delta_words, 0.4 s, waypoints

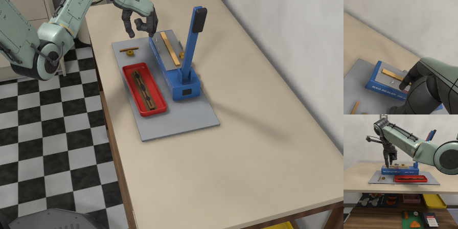R -107 716 1140, 1 100 -1, 100 -1 2, 27, tips 20 24 149, 20 88 150, 8 52 90, -13 48 80. Camera 838, -1 69 72, 100 1 0

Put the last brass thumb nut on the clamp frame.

R left 41 down 32 away 19 ccw 15 close 1t500500500i499500500m499500500r500500499
